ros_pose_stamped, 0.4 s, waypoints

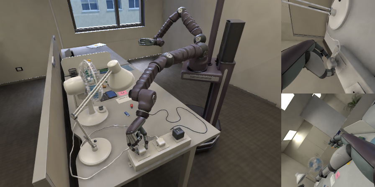R 566 -42 350, -4 99 13, 100 3 9, 114, tips 15 -24 137, 21 109 141, 4 109 141, -13 110 136, -28 111 118. L 294 985 82, -43 43 -79, -75 -67 4, 19, tips 15 -15 140, 15 -61 141, 7 -38 65, -10 -37 58, -23 -35 52. Camera 133 1408 666, 28 -80 -52, -95 -31 -3
right_pose: {position: {x: 0.5655, y: -0.0420, z: 0.3498}, orientation: {x: -0.434, y: -0.496, z: -0.546, w: 0.517}}
right_gripper: {position: 0.1142}
right_thumb: {thumb_x: 0.0151, thumb_y: -0.0244, thumb_z: 0.1374}
right_index: {index_x: 0.0211, index_y: 0.1092, index_z: 0.1406}
right_middle: {middle_x: 0.0039, middle_y: 0.1095, middle_z: 0.1405}
right_ring: {ring_x: -0.0126, ring_y: 0.1100, ring_z: 0.1359}
right_little: {little_x: -0.0281, little_y: 0.1111, little_z: 0.1182}
left_pose: {position: {x: 0.2938, y: 0.9849, z: 0.0818}, orientation: {x: -0.861, y: 0.393, z: 0.302, w: 0.113}}
left_gripper: {position: 0.0192}
left_thumb: {thumb_x: 0.0150, thumb_y: -0.0153, thumb_z: 0.1396}
left_index: {index_x: 0.0151, index_y: -0.0609, index_z: 0.1407}
left_middle: {middle_x: 0.0067, middle_y: -0.0379, middle_z: 0.0653}
left_ring: {ring_x: -0.0097, ring_y: -0.0368, ring_z: 0.0578}
left_little: {little_x: -0.0231, little_y: -0.0350, little_z: 0.0521}

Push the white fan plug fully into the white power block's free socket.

right_pose: {position: {x: 0.5655, y: -0.0421, z: 0.3498}, orientation: {x: -0.434, y: -0.496, z: -0.546, w: 0.517}}
left_pose: {position: {x: 0.2938, y: 0.9844, z: 0.0779}, orientation: {x: -0.861, y: 0.393, z: 0.302, w: 0.113}}
left_gripper: {position: 0.0036}
left_thumb: {thumb_x: 0.0169, thumb_y: -0.0332, thumb_z: 0.1366}
left_index: {index_x: 0.0170, index_y: -0.0439, index_z: 0.1347}
left_middle: {middle_x: 0.0067, middle_y: -0.0369, middle_z: 0.0663}
left_ring: {ring_x: -0.0097, ring_y: -0.0358, ring_z: 0.0578}
